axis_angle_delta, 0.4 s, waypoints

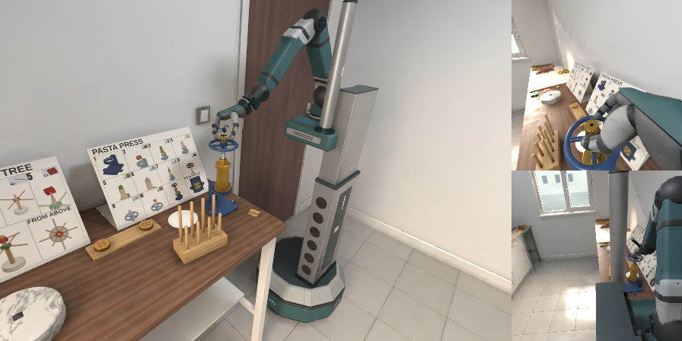R 125 586 1176, -41 54 -73, 78 63 2, 22, tips 16 21 125, 15 73 125, 6 44 74. Base. Camera -587 1224 1528, 58 -68 -45, -73 -68 8

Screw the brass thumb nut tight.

position: -0.5 0.1 0.5; rotation: -0.33 -0.69 0.65 41.6; gripper: 1.5; thumb: 0.0 0.3 0.0; index: 0.0 -0.4 0.0; middle: 0.0 0.0 0.0
base: 0.0 0.0 0.0
